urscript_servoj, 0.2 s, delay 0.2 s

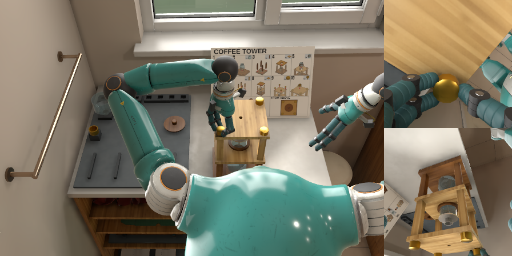R joints 61 86 -21 131 -61 76 79, 328 -171 1133, 13 53 -84, -97 24 0, 126, tips 0 -75 146, 12 74 147, -12 74 147. L joints 99 60 -57 123 -67 102 -53, 318 126 1107, -1 3 -100, -79 -61 -1, 18, tips 0 18 145, 12 -18 147, -12 -16 146. Torso joints 484. Base. Camera -471 95 1971, 67 10 -74, 11 -99 -4
servoj([1.0683, 1.5095, -0.3725, 2.2828, -1.0632, 1.3255, 1.3728]) # right
rq_move(0) # right
set_thumb([0.000, -0.075, 0.146]) # right
set_index([0.012, 0.074, 0.147]) # right
set_middle([-0.012, 0.074, 0.147]) # right
servoj([1.7335, 1.0411, -0.9945, 2.1527, -1.1698, 1.7770, -0.9237]) # left
rq_move(219) # left
set_thumb([0.000, 0.018, 0.145]) # left
set_index([0.012, -0.018, 0.147]) # left
set_middle([-0.012, -0.016, 0.146]) # left
set_torso([0.484])
set_base([0.000, 0.000, 0.0000])

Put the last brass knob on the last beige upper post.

servoj([1.0669, 1.5076, -0.3750, 2.2818, -1.0651, 1.3254, 1.3720]) # right
servoj([1.7320, 1.0501, -0.9967, 2.1777, -1.1935, 1.7645, -1.8331]) # left
rq_move(248) # left
set_thumb([0.000, 0.005, 0.140]) # left
set_index([0.012, -0.007, 0.143]) # left
set_middle([-0.012, -0.009, 0.144]) # left
